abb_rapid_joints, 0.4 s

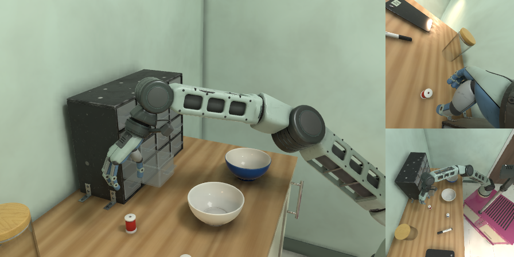R joints -52 48 58 41 -33 74 -19, 484 711 144, 7 -10 -99, -25 96 -11, 50, tips 12 8 105, 18 71 105, 3 71 105, -10 71 102, -23 72 92. Camera -221 816 569, 86 -34 -39, -36 -93 0
MoveAbsJ [-51.6,48.3,57.6,41.2,-33.1,73.8,-18.8], vmax, fine, tool0;
g_MoveTo 49.9;
Set_thumb [12.1,8.1,104.5];
Set_index [17.9,70.7,105.3];
Set_middle [2.8,70.6,105.1];
Set_ring [-10.5,71.1,102.1];
Set_little [-23.5,72.5,91.9];

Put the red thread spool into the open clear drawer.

MoveAbsJ [-44.2,47.2,58.5,54.0,-27.5,59.8,-4.8], vmax, fine, tool0;
g_MoveTo 50.0;
Set_thumb [12.2,8.0,104.5];
Set_index [17.9,70.8,105.3];
Set_middle [2.9,70.6,105.1];
Set_ring [-10.5,71.3,102.1];
Set_little [-23.3,72.5,91.9];
